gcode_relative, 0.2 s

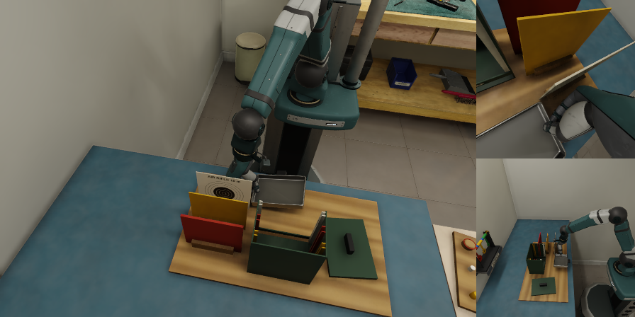R 511 -139 33, -12 55 -83, 29 -78 -55, 0, tips 20 37 124, 19 49 121, 5 46 117. Base. Camera 1013 -119 757, -64 -9 -76, -17 99 3

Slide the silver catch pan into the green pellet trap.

G91 G1 X-0.4 Y-0.1 Z-7.2 A-0.6 B-1.8 C0.1 S0.0
